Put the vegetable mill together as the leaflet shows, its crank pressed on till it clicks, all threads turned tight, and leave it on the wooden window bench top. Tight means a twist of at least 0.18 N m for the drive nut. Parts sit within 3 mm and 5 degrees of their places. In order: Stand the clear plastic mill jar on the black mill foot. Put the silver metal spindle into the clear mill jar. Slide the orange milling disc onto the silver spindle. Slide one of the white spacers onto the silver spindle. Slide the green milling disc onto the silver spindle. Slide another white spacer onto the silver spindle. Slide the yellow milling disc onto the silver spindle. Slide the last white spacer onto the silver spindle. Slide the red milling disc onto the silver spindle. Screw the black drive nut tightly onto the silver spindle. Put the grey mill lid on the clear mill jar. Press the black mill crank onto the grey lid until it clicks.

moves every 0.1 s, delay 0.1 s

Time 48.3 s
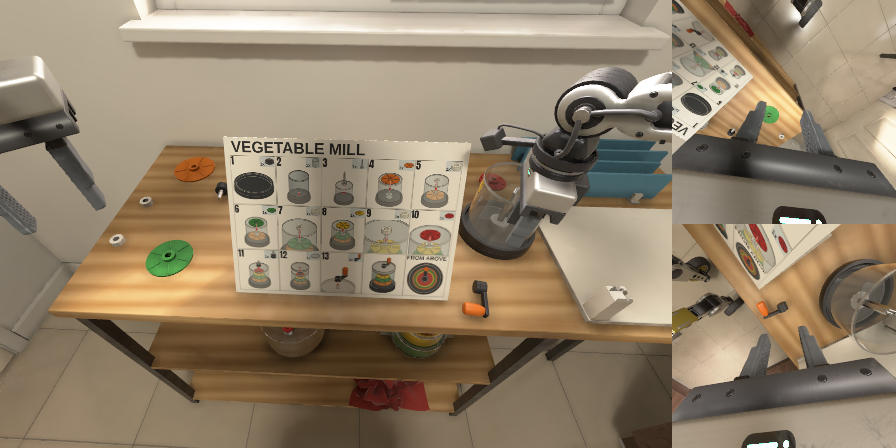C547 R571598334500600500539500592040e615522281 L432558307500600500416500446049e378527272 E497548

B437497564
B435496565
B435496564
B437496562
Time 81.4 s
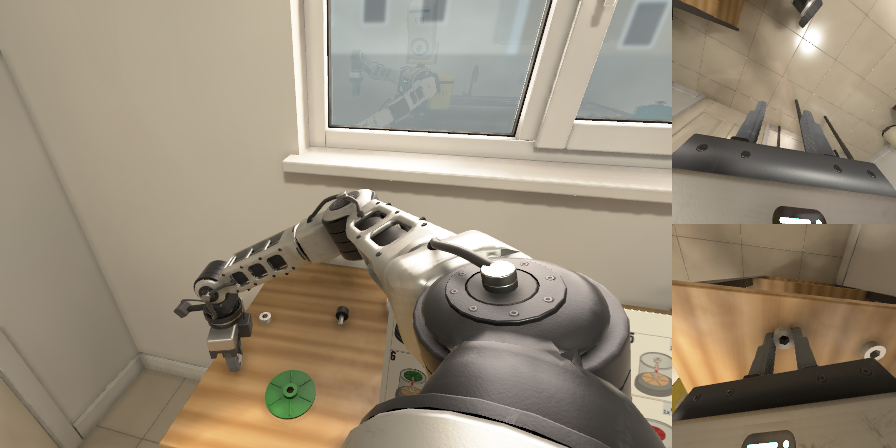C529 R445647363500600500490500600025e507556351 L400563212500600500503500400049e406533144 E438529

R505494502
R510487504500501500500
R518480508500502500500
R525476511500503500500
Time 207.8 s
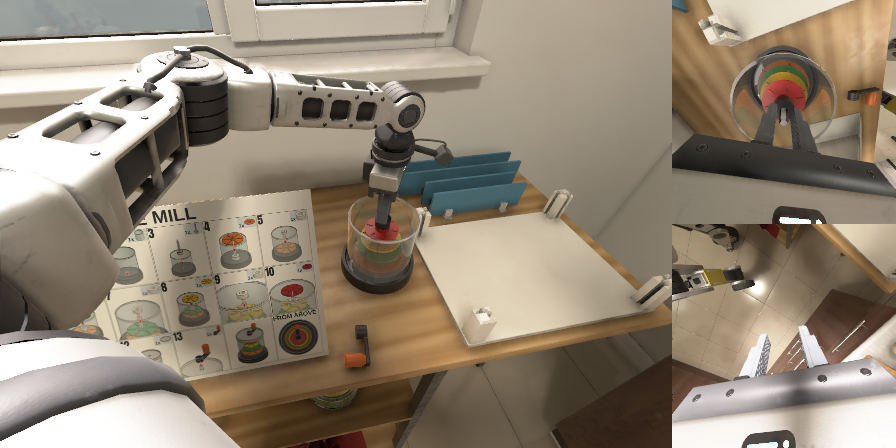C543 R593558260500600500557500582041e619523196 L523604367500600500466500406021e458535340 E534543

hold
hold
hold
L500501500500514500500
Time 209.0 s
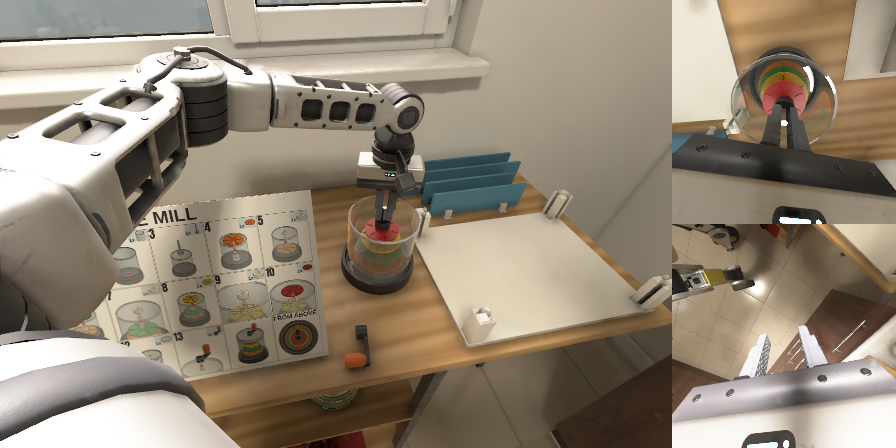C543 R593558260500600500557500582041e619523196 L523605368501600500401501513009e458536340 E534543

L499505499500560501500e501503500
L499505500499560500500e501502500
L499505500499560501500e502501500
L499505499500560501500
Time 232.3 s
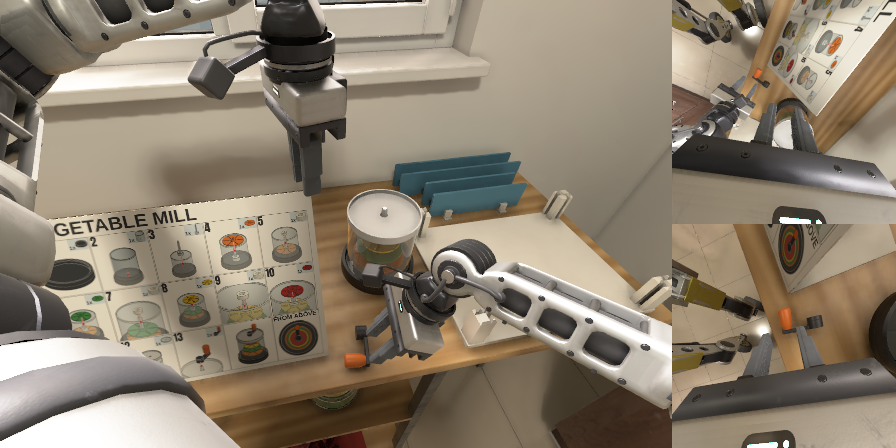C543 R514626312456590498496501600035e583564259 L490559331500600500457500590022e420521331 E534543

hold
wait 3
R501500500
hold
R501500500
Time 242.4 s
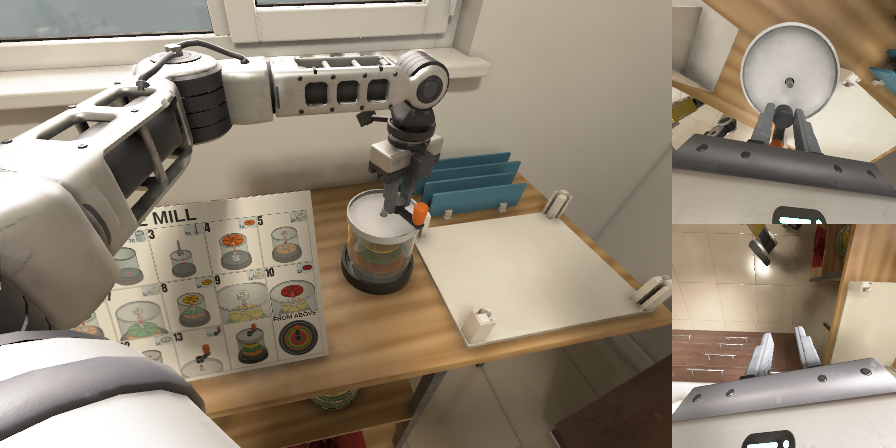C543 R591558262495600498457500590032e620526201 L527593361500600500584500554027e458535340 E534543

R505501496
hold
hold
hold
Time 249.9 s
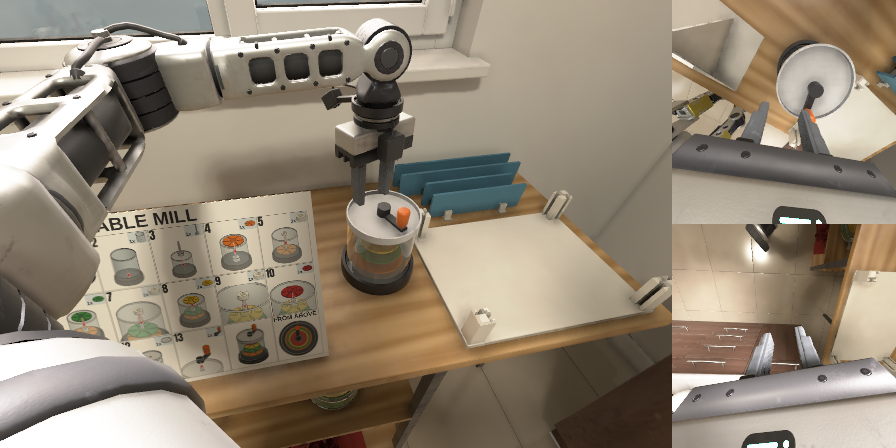C543 R593559261500600500457500590032e620526197 L513582354502600497584500555042e442531339 E534543

L488493481
L493496488
hold
hold
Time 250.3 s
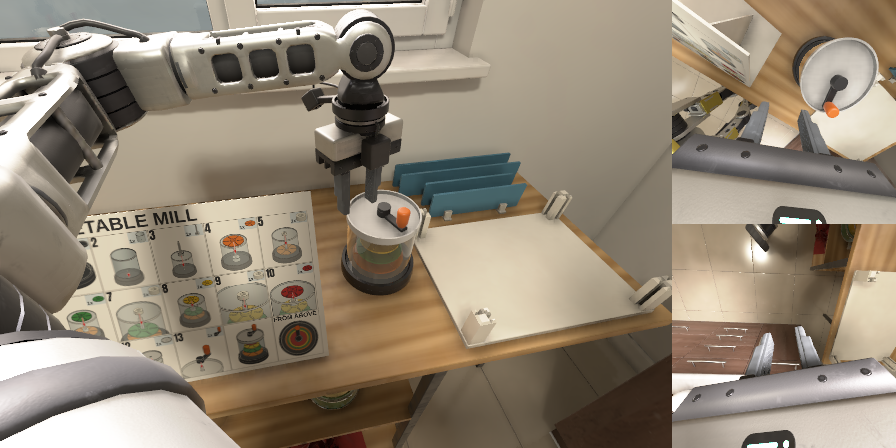C543 R593559261500600500457500590032e620526197 L507579346502600496584500555042e435531337 E534543

hold
hold
hold
hold
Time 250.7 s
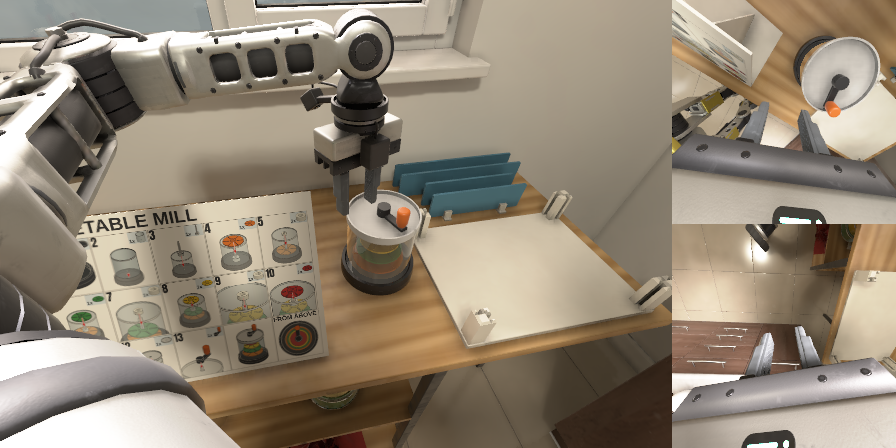C543 R593559261500600500457500590032e619526197 L507579345502600496584500555042e435531337 E534543

hold
hold
hold
hold
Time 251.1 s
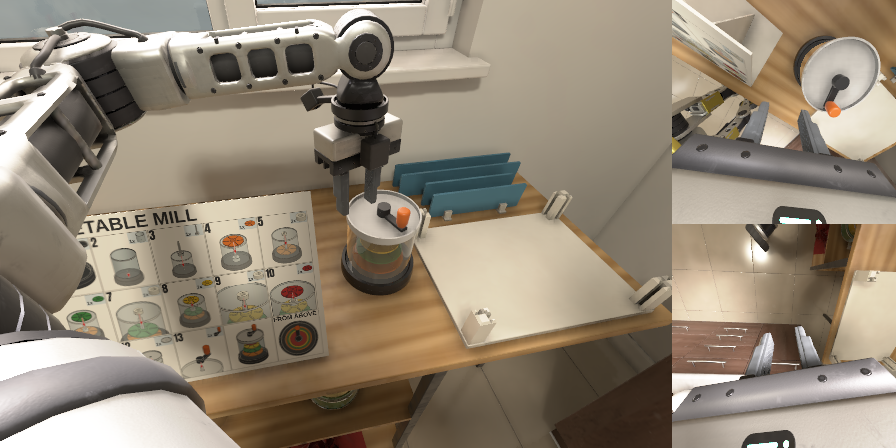C543 R593559261500600500457500590032e619526197 L507579345502600496584500555042e435531337 E534543

done
